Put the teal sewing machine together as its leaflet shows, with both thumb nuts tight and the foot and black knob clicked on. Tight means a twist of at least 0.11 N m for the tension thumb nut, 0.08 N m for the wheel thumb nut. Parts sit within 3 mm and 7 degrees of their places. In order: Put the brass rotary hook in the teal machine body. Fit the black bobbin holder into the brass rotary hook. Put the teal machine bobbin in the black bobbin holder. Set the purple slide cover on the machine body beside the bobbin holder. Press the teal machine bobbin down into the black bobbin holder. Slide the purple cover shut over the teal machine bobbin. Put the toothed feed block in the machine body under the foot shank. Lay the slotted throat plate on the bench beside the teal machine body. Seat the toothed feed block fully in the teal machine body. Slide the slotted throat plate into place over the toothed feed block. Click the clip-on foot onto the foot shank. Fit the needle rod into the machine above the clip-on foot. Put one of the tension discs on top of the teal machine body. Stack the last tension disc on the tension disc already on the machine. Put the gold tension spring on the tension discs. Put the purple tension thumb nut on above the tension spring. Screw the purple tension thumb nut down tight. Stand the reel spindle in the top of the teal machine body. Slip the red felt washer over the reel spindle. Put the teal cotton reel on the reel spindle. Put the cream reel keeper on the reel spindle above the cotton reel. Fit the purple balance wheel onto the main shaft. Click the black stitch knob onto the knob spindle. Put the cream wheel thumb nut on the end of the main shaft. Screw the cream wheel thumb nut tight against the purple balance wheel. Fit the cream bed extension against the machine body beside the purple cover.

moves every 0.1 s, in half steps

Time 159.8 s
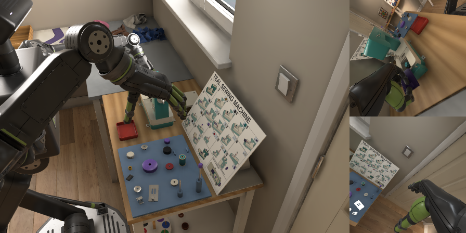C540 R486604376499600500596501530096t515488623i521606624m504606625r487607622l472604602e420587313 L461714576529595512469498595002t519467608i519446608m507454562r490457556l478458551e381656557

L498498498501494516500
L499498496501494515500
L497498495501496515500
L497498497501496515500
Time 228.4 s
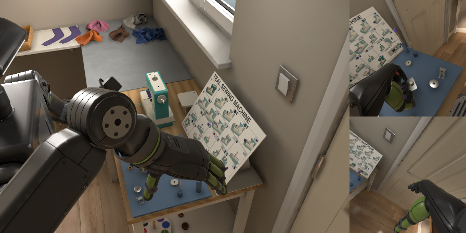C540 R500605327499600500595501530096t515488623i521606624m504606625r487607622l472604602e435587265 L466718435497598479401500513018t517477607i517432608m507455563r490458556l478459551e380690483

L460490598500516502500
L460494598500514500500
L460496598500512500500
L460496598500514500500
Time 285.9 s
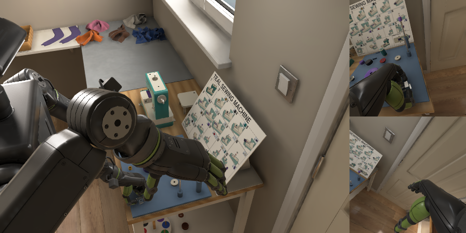C540 R501605327499600500596501530096t515488623i521606624m504606625r487607622l472604602e435587265 L466727402518594470415500448014t517474606i518432608m506457574r490460566l479461559e405693474

hold
Lt500495500i500505500
hold
Li500505500
Li501505500
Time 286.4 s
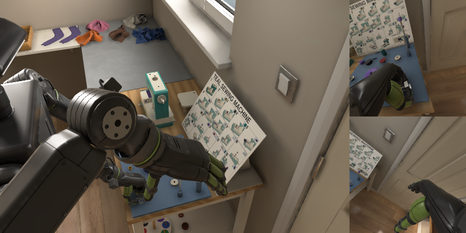C540 R501605327499600500596501530096t515488623i521606624m504606625r487607622l472604602e435587265 L465727402518594470415500448008t517470606i518437608m506457574r490460566l479461559e405693474

Lt500499500i501505500
Lt500499500i501505499
Li500501499
Lt500498499i500503498m500500499r500500499
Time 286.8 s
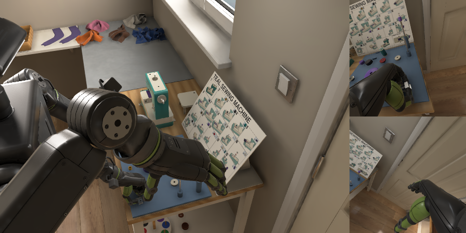C540 R501605327499600500596501530096t515488623i521606624m504606625r487607622l472604602e435587265 L465727402518594470415500448005t517469606i518441608m506457574r490460566l479461559e405693474

Lt501495497i501505497m500500497r500500497l500500498
Lt501494497i501507496
Lm500500497r500500497l501500497
Lt500494497i501509496m500500497r500500497
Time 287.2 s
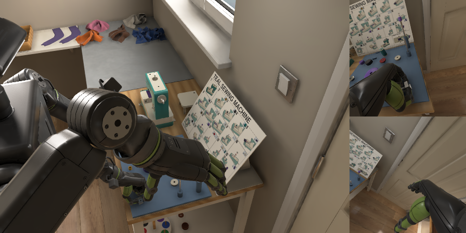C540 R501605327499600500596501530096t515488623i521606624m504606625r487607622l472604602e435587265 L465727402518594470415500448004t518467606i518440608m506457571r490460563l479461557e405693474

Lm500500497r500500497l501499497
Lm500500497r500500497
Lm500500497r500500497l500500498
L500496502m500500497r500500497l500500498
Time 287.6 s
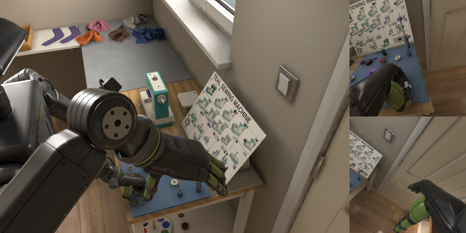C540 R501605327499600500596501530096t515488623i521606624m504606625r487607622l472604602e435587265 L465727402518594470415500448004t518467606i518440608m506457568r490460560l479460555e405693474

L499480504
L502462511500498500500t500494497m500500497r500499498l500499498e515492505
L507454536500486500500e511486517
L512456568500476500500e498484528
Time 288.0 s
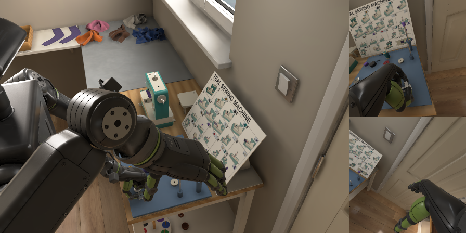C540 R501605327499600500596501530096t515488623i521606624m504606625r487607622l472604602e435587265 L466721405519594471417500444004t518467606i518440608m506457564r491459558l479460552e407691475

L509468590500472500500m500499499r499499499l500499499e481480541
L503480599500472500500e471476549
L498486602500474500500e462470553
L494490603500476500500m500499499r500498499e458466554
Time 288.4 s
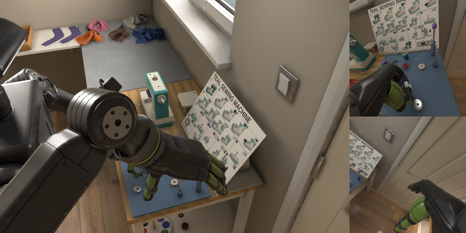C540 R501605327499600500596501530096t515488623i521606624m504606625r487607622l472604602e435587265 L468716423524594475429499430004t518467606i518441608m506456563r490459557l478459551e401686486

L492492603500476500500e454462553
L488494602500476500500e453458549
L486496603502476500500e451454547
L482498603502476500500e450450544
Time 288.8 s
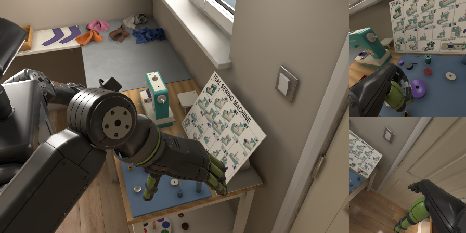C540 R501605327499600500596501530096t515488623i521606624m504606625r487607622l472604602e435587265 L466715449528594480444499417004t518467606i518441608m506455562r490457556l478459551e390676497

L480496600500476498500e450446540
L479498600500476498500
L475498599502476500500
L472498600502476500500
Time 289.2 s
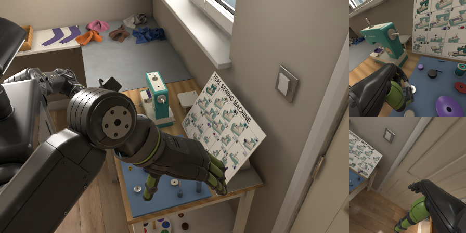C540 R500605327499600500596501530096t515488623i521606624m504606625r487607622l472604602e435587265 L462715468532594485458500409004t518467606i518441608m506455562r490457556l478459551e379664505

L471500598500476500500
L469500598500476500500
L467500597500476500500
L465500597500476500500
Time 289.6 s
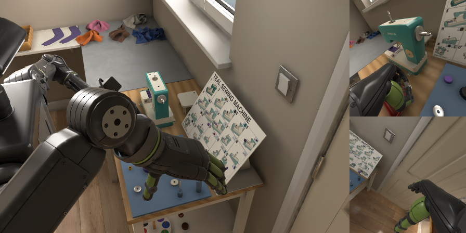C540 R500604327499600500596501530096t515488623i521606624m504606625r487607622l472604602e435587265 L456715490534594491475500403004t518467606i518441608m506455562r490457556l478459551e370651510

L463502596500476500500
L461504596502476500500
L459504594502474500500
L457506593500474500500
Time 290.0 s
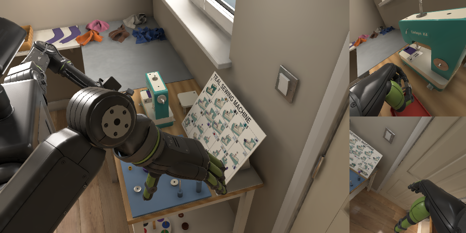C540 R500604327499600500596501530096t515488623i521606624m504606625r487607622l472604602e435587265 L447717514535594498496500400004t518467606i518441608m506455562r490457556l478459551e365638512

L454508590500472500500
L452512588500470500500
L454522582500470500500
L458530573500470500500
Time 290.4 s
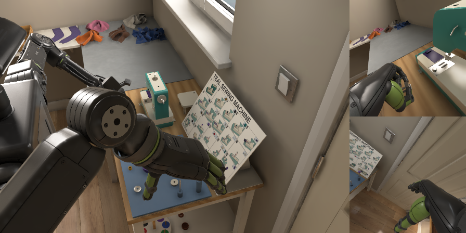C540 R500604327499600500596500530096t515488623i521606624m504606625r487607622l472604602e435587265 L438719532535594504515499401004t518467606i518441608m506455562r490457556l478459551e363631512

L473534551502478500500
L488534526502486502500
L496522509
hold
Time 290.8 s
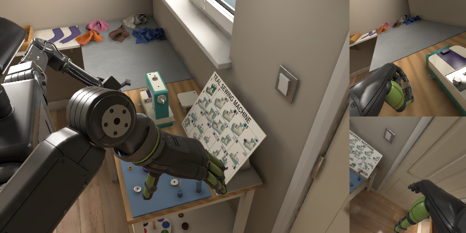C540 R500604328499600500596501530096t515488623i521606624m504606625r487607622l472604602e435587265 L433727542533594510529499404004t518467606i518441608m506455562r490457556l478459551e364637512

hold
hold
hold
Lt499494496i502509495
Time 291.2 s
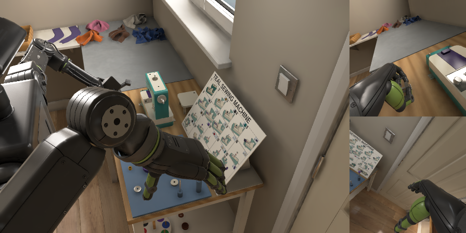C540 R500604327499600500596500530096t515488623i521606624m504606625r487607622l472604602e435587265 L433727541533594510529500404004t518467606i518441608m506455562r490457556l478459551e364637512

hold
hold
hold
hold
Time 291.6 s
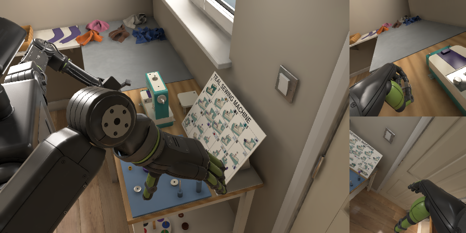C540 R500604327499600500596501530096t515488623i521606624m504606625r487607622l472604602e435587265 L433727541533594510529500404004t517467606i519440608m506455562r490457556l478459551e364637512

L502498498
hold
hold
hold
L500498498500498500500
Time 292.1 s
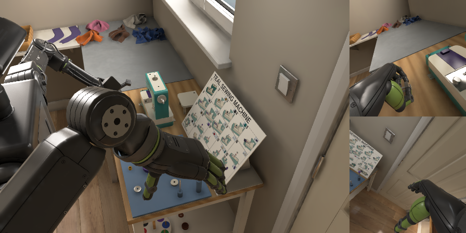C540 R500604327499600500596501530096t515488623i521606624m504606625r487607622l472604602e435587265 L433727541533594510529500404004t517467606i519440608m506455562r490457556l478459551e364637512

L500502498502494500500
L501506496502492500500
L500506498502492500500
L502506498502494498500
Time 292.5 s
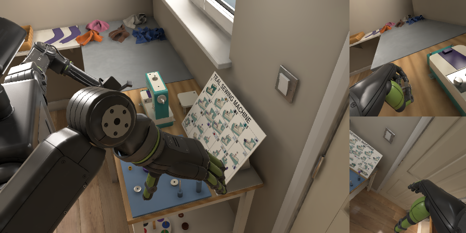C540 R500604327499600500596501530096t515488623i521606624m504606625r487607622l472604602e435587265 L433728541532594512534501406004t517467606i519440608m506455562r490457556l478459551e364640512

L502506500
L500506500
L498506498
L498506498
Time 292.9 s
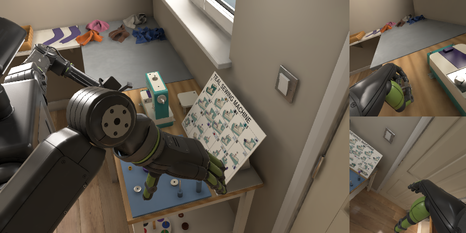C540 R500604327499600500596501530096t515488623i521606624m504606625r487607622l472604602e435587265 L433730541532594513535501406004t517467606i519440608m506455562r490457556l478459551e365642511

hold
L500498500
hold
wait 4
Lt500495498
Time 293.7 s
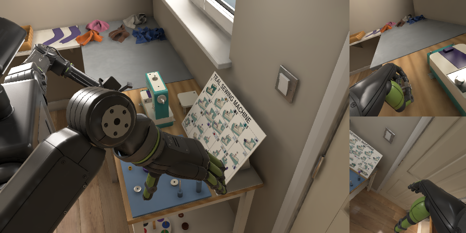C540 R500604327499600500596500530096t515488623i521606624m504606625r487607622l472604602e435587265 L433730541532594513535501406004t517467606i519440608m506455562r490457556l478459551e365642511

Lt500497499i501504498
L500498498t500501500i500499500
Lt500503501i500497500
Lt500505501i499495500
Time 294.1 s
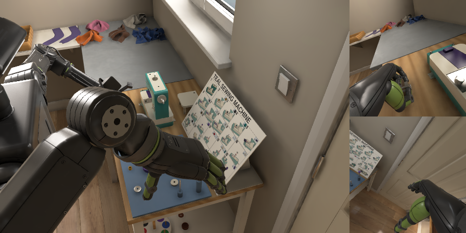C540 R500604327499600500596501530096t515488623i521606624m504606625r487607622l472604602e435587265 L434730541532594513535501406006t517468606i519439609m506455562r490457556l478459551e365642511

Lt500507501i499493500m500501503r500501502l500501501
Lt500504500m500502507r500503504l500501503
Lt500501499i499497499m500501508r500502506l501503504
Lm500501507r500501504l501501505
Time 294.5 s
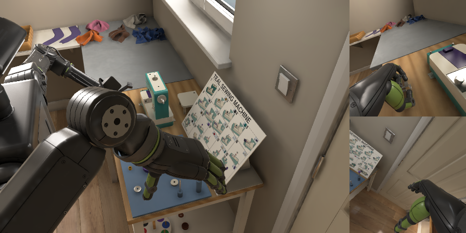C540 R500604327499600500596501530096t515488623i521606624m504606625r487607622l472604602e435587265 L434730541532594513535501406014t517474607i518432608m506457568r490460560l478460554e365642511

L500492500m500500505
L500482500m500500504r500500502l500500503
L502474498500500498500r500500502
L507470497501502494500r500500502l500500502
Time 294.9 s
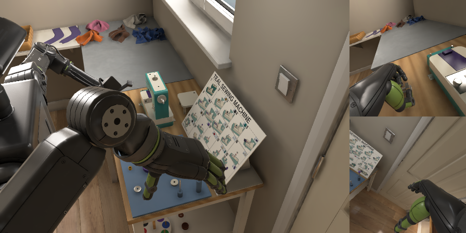C540 R500604328499600500596501530096t515488623i521606624m504606625r487607622l472604602e435587265 L434727541533593513535501406013t517473606i517432608m506457574r490460563l479461558e364640512

L507476497r500500502l500500502
Lr500500502
Li500501500r500500502
hold
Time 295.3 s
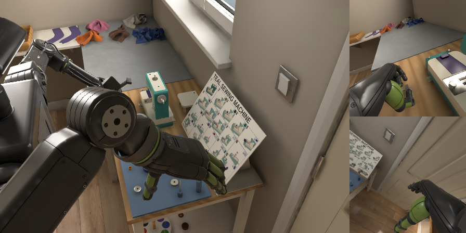C540 R500604327499600500596501530096t515488623i521606624m504606625r487607622l472604602e435587265 L435724541535593514534501406013t517473606i517432608m506457574r490460565l478461560e364637512

hold
Lt500501502i499498503
Lt501508510i498490512
Lt502520517i498475517
Lt501532515i499467512
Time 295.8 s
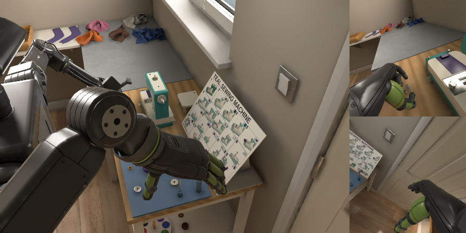C540 R500604327499600500596501530096t515488623i521606624m504606625r487607622l472604602e435587265 L435724541535593513534501406026t518481616i515422620m506457574r490460566l478461560e364637512

Lt500529508i500473504
Lt498521501
Lt497509499
Lt497504499
hold
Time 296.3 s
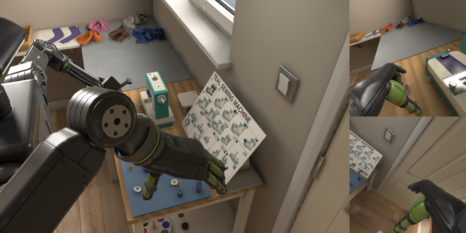C540 R500604327499600500596501530096t515488623i521606624m504606625r487607622l472604602e435587265 L435724541535593513534501406071t516512623i515395624m506457574r490460566l478461560e364637512

hold
Le497510497
hold
Le491518494
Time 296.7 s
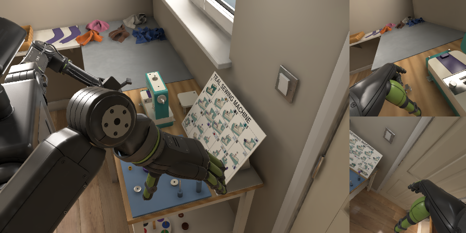C540 R500604327499600500596501530096t515488623i521606624m504606625r487607622l472604602e435587265 L435724541535593514534501406072t515512623i515395624m506457574r490460566l478461560e363639512

Le487520493
Le486524491
Le484530488
L500498498e483534486
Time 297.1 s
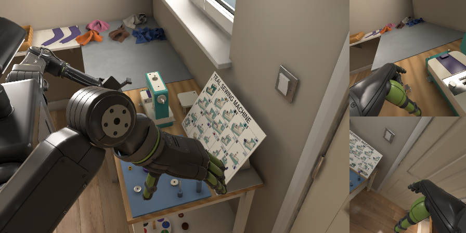C540 R500604327499600500596500530096t515488623i521606624m504606625r487607622l472604602e435587265 L435724541535593513534501406072t515512623i515395624m506457574r490460566l478461560e360644510

Le479540483
Le478550477
Le477554473
Le479560467
